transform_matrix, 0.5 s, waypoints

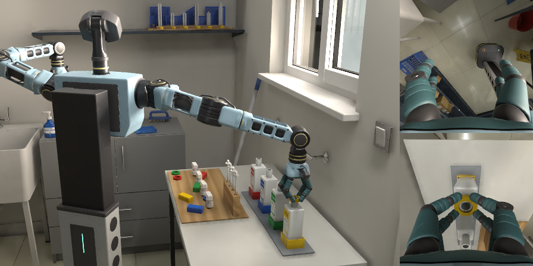R -1 -774 198, 0 0 -100, -48 88 0, 12, tips 19 -15 128, 19 13 128, -19 20 130, -19 -22 131. L 340 409 436, 0 0 -100, 0 -100 0, 112, tips 19 66 131, 19 -66 131, -19 -66 131, -19 66 131. Base. Camera -1424 -888 840, 91 30 -28, 31 -95 0
right matrix: -0.876 -0.482 -0.002 -0.001 -0.482 0.876 0.003 -0.774 0.000 0.003 -1.000 0.198; gripper: 0.012; thumb: 0.019 -0.015 0.128; index: 0.019 0.013 0.128; middle: -0.019 0.020 0.130; ring: -0.019 -0.022 0.131
left matrix: 1.000 0.000 -0.001 0.340 0.000 -1.000 0.000 0.409 -0.001 0.000 -1.000 0.436; gripper: 0.112; thumb: 0.019 0.066 0.131; index: 0.019 -0.066 0.131; middle: -0.019 -0.066 0.131; ring: -0.019 0.066 0.131
base: 0.000 0.000 0.000

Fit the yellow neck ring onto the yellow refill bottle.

right matrix: -0.876 -0.482 -0.002 -0.001 -0.482 0.876 0.002 -0.773 0.001 0.003 -1.000 0.183; gripper: 0.000; thumb: 0.018 -0.012 0.127; index: 0.019 0.007 0.126; middle: -0.019 0.006 0.125; ring: -0.019 -0.006 0.126
left matrix: 1.000 0.000 -0.002 0.340 0.000 -1.000 -0.001 0.409 -0.002 0.001 -1.000 0.436
